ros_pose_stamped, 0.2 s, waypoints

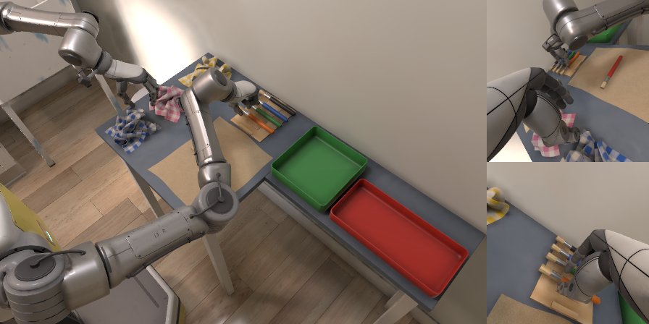R 795 -20 52, 5 -1 -100, 100 -3 5, 8, tips 16 33 134, 17 69 135, 7 47 80, -11 44 71. L 544 159 153, -5 -10 -99, -87 50 0, 44, tips 14 -21 134, 25 -81 136, 6 -81 136, -11 -81 131. Base. Camera 262 -660 968, 35 44 -83, 72 -69 -7
right_pose: {position: {x: 0.7953, y: -0.0198, z: 0.0523}, orientation: {x: 0.719, y: 0.694, z: 0.013, w: 0.020}}
right_gripper: {position: 0.0083}
right_thumb: {thumb_x: 0.0158, thumb_y: 0.0333, thumb_z: 0.1337}
right_index: {index_x: 0.0168, index_y: 0.0686, index_z: 0.1350}
right_middle: {middle_x: 0.0067, middle_y: 0.0469, middle_z: 0.0801}
right_ring: {ring_x: -0.0107, ring_y: 0.0435, ring_z: 0.0711}
left_pose: {position: {x: 0.5442, y: 0.1590, z: 0.1527}, orientation: {x: 0.498, y: -0.865, z: 0.028, w: 0.047}}
left_gripper: {position: 0.0438}
left_thumb: {thumb_x: 0.0137, thumb_y: -0.0208, thumb_z: 0.1340}
left_index: {index_x: 0.0246, index_y: -0.0808, index_z: 0.1357}
left_middle: {middle_x: 0.0061, middle_y: -0.0808, middle_z: 0.1355}
left_ring: {ring_x: -0.0110, ring_y: -0.0812, ring_z: 0.1312}
base: {forward: 0.0000, left: 0.0000, turn_left: 0.000}

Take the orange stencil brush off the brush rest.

right_pose: {position: {x: 0.8064, y: -0.0195, z: 0.0413}, orientation: {x: 0.719, y: 0.694, z: 0.018, w: 0.023}}
right_gripper: {position: 0.0093}
right_thumb: {thumb_x: 0.0158, thumb_y: 0.0322, thumb_z: 0.1338}
right_index: {index_x: 0.0165, index_y: 0.0684, index_z: 0.1349}
right_middle: {middle_x: 0.0062, middle_y: 0.0467, middle_z: 0.0799}
right_ring: {ring_x: -0.0107, ring_y: 0.0428, ring_z: 0.0711}
left_pose: {position: {x: 0.5440, y: 0.1588, z: 0.1529}, orientation: {x: 0.498, y: -0.865, z: 0.029, w: 0.047}}
left_gripper: {position: 0.0440}
left_thumb: {thumb_x: 0.0139, thumb_y: -0.0204, thumb_z: 0.1341}
left_index: {index_x: 0.0246, index_y: -0.0810, index_z: 0.1357}
left_middle: {middle_x: 0.0061, middle_y: -0.0809, middle_z: 0.1356}
left_ring: {ring_x: -0.0110, ring_y: -0.0811, ring_z: 0.1312}
base: {forward: -0.0001, left: 0.0001, turn_left: 0.000}
